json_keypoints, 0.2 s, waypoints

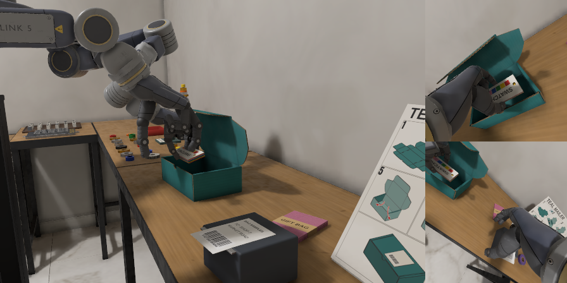R 514 -252 955, 1 0 -100, 81 59 1, 73, tips 15 3 124, 24 91 125, 7 91 125, -10 40 66, -21 39 59. L 482 58 878, 23 11 -97, -78 -58 -25, 30, tips 15 -15 124, 15 -74 125, 6 -45 63, -10 -43 56, -22 -42 51. Base. Camera 692 -899 1095, -14 97 -20, 99 14 -3
{"right": {"points": [512.7, -251.9, 1074.5, 476.6, -279.8, 954.2, 551.8, -225.1, 954.8], "thumb": [14.7, 3.0, 124.5], "index": [24.1, 91.0, 125.4], "middle": [6.6, 91.0, 125.3], "ring": [-10.0, 40.2, 66.4], "little": [-21.4, 38.8, 59.4]}, "left": {"points": [454.3, 44.2, 993.5, 462.8, 43.4, 871.2, 501.4, 72.1, 883.9], "thumb": [14.8, -14.8, 124.3], "index": [15.0, -74.5, 125.2], "middle": [6.2, -44.8, 62.9], "ring": [-10.4, -42.6, 56.0], "little": [-21.9, -41.6, 51.1]}, "base": [0.0, 0.0, 0.000]}

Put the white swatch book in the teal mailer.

{"right": {"points": [512.5, -252.2, 1074.3, 476.3, -280.1, 954.0, 551.6, -225.4, 954.6], "index": [24.1, 90.9, 125.5], "middle": [6.6, 90.8, 125.3], "ring": [-10.1, 40.2, 66.5], "little": [-20.8, 38.9, 59.1]}, "left": {"points": [481.4, 64.1, 975.2, 495.0, 66.1, 854.7, 522.4, 86.6, 863.3], "thumb": [15.8, -29.0, 122.3], "index": [16.9, -59.4, 122.2], "middle": [6.2, -44.3, 63.3], "ring": [-10.2, -42.3, 56.2], "little": [-21.2, -40.8, 51.3]}, "base": [0.0, 0.1, 0.000]}
